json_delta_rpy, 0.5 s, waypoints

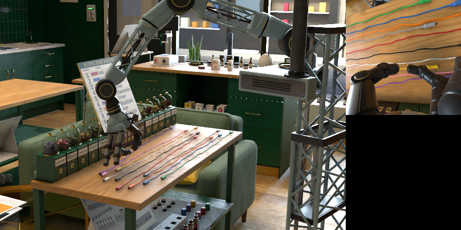R 499 498 943, -28 -26 -93, -11 97 -23, 17, tips 0 -22 158, 30 124 157, 0 19 160, -30 124 157. Base. Camera -1015 1937 1569, 65 -73 -22, -74 -67 2

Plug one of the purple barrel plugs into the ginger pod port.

{"arm": {"position": {"x": 2.0, "y": 36.2, "z": 30.0}, "rotation": {"roll": 5.5, "pitch": -7.8, "yaw": 29.7}, "thumb": {"thumb_x": 0.0, "thumb_y": 0.3, "thumb_z": -0.4}, "index": {"index_x": 0.0, "index_y": 0.6, "index_z": 0.0}, "middle": {"middle_x": 0.0, "middle_y": 0.8, "middle_z": 0.1}, "ring": {"ring_x": 0.0, "ring_y": 0.6, "ring_z": 0.0}}, "base": {"forward": 0.1, "left": 0.0, "turn_left": 0.0}}
